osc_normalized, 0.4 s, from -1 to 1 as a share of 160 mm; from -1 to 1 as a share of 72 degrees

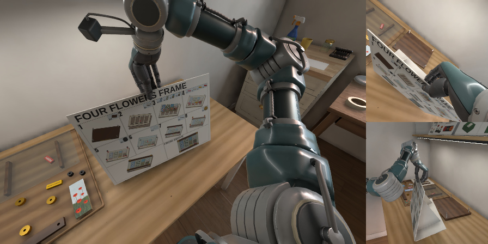R 453 -188 314, -26 0 -97, 97 -2 -26, 0, tips 16 42 124, 20 55 125, 4 53 125, -13 52 121, -27 51 109. Base. Head -38 46. Camera 117 -54 563, 55 -42 -72, -61 -79 0

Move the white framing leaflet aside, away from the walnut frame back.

[0.006, -0.105, 0.209, -0.004, 0.005, -0.063, 1.00, 0.000, 0.000, 0.000, 0.000, 0.000, 0.000, 0.000, 0.000, 0.000, 0.000, 0.000, 0.000, 0.000, 0.000, 0.000, 0.000, 0.000, 0.000, 0.000, 0.000]
